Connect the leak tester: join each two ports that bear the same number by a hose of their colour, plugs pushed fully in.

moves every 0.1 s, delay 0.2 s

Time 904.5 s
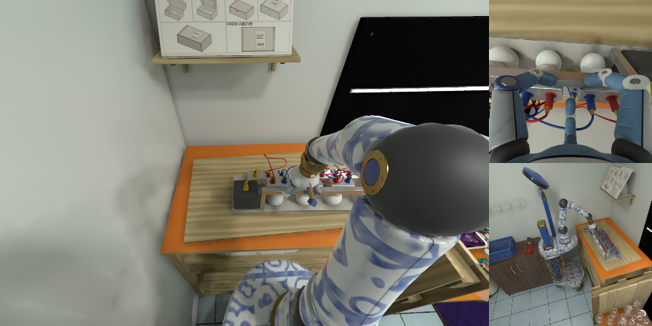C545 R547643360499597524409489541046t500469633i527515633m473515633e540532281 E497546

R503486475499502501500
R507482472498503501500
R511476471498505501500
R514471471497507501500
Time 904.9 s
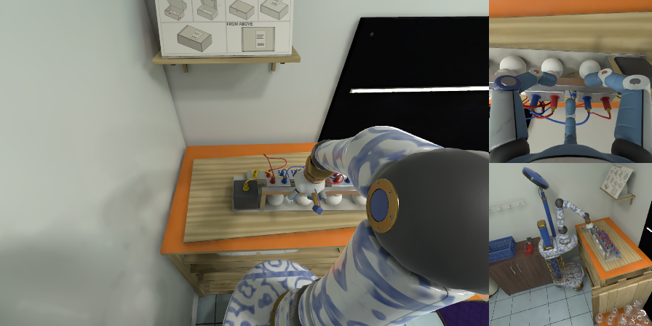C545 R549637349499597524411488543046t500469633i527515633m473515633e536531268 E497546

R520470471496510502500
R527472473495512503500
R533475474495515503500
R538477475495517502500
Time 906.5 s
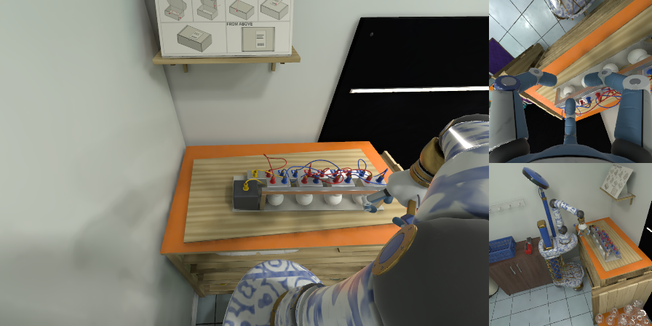C545 R588610319500600507453494588046t500469633i527515633m473515633e532531258 E497546

hold
hold
hold
hold
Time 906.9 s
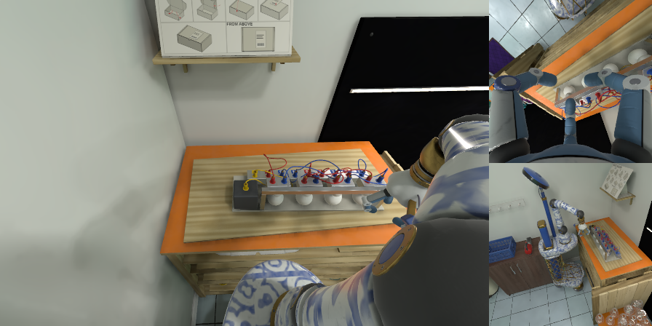C545 R588610319500600507453494588046t500469633i527515633m473515633e532531258 E497546

hold
hold
hold
hold
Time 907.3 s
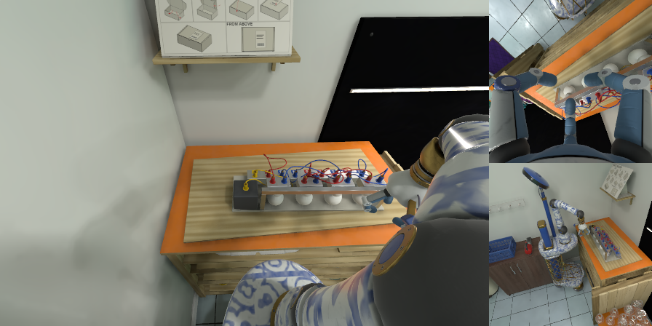C545 R588610319500600507453494588046t500469633i527515633m473515633e532531258 E497546

done
